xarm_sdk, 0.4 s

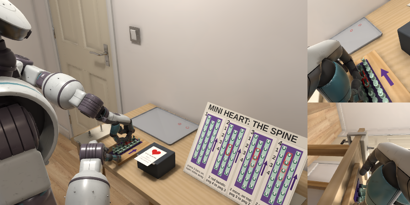R 463 191 29, 76 21 -62, -21 98 7, 44, tips 13 15 151, 21 103 153, 8 55 93. L 555 231 41, 5 -5 -100, -99 -15 -4, 0, tips 23 -51 132, 29 -64 135, 9 -56 79. Camera 20 -893 832, 48 76 -44, 83 -55 -5
right.set_servo_cartesian([462.9, 190.8, 29.0, 173.6, 51.5, -172.9])
right.set_gripper_position(311)
right.move_thumb(13.0, 15.0, 150.6)
right.move_index(21.4, 103.3, 153.0)
right.move_middle(8.3, 54.5, 93.2)
left.set_servo_cartesian([555.1, 231.2, 41.2, -177.8, -3.3, -81.3])
left.set_gripper_position(0)
left.move_thumb(23.2, -51.3, 132.5)
left.move_index(28.6, -64.2, 135.2)
left.move_middle(8.7, -56.0, 78.6)

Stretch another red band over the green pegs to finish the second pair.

right.set_servo_cartesian([463.7, 190.4, 13.6, 175.6, 50.1, -171.4])
right.set_gripper_position(295)
right.move_thumb(23.9, 15.3, 151.3)
right.move_index(26.6, 98.7, 153.7)
right.move_middle(8.7, 54.5, 93.2)
left.set_servo_cartesian([552.0, 219.0, 40.3, -177.5, -2.9, -80.8])
left.set_gripper_position(2)
left.move_thumb(27.0, -67.1, 123.5)
left.move_index(31.1, -48.2, 124.3)
left.move_middle(8.7, -56.0, 78.5)
